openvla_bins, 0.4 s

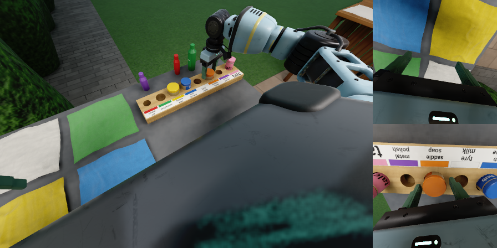R 114 -262 633, 0 49 87, -70 62 -35, 68. L -419 159 256, 0 49 87, -86 45 -25, 110. Base. Head -31 61. Camera 1285, 0 -49 -87

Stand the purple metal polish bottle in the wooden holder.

120 110 90 129 127 128 159 128 128 128 128 128 128 255 128 128 128 128 128
